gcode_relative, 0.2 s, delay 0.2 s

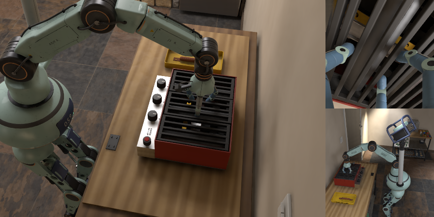R 607 71 978, -1 0 -100, -1 100 0, 66, tips 0 -53 147, 27 21 146, -29 21 146. Base. Camera 634 -758 1954, -12 62 -77, 98 20 0

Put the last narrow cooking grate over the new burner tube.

G91 G1 X-15.3 Y-4.7 Z25.3 A0.0 B0.0 C0.0 S95.0
M100 (thumb) 0.0 2.2 -0.5
M100 (index) 1.0 -0.4 0.3
M100 (middle) -1.4 -0.3 0.3
